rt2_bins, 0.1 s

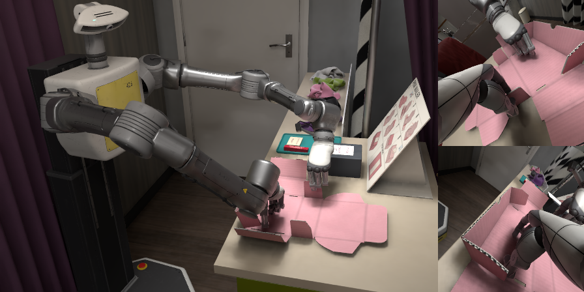R 644 -62 857, 0 1 -100, -8 100 1, 29, tips 15 19 122, 16 83 123, 7 47 80, -11 43 71. L 745 101 890, 4 1 -100, -8 100 1, 0, tips 19 -44 122, 19 -58 123, 7 -47 77, -11 -43 69. Base. Camera 995 -1055 1581, -41 81 -41, 91 42 -7

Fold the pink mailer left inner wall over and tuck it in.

0 128 128 128 128 128 128 180 128 128 128 128 128 128 128 128 128 128 128 128 123 128 130 130 117 128 255 128 128 128 128 128 128 128 128 127 128 128 127 128 128 128
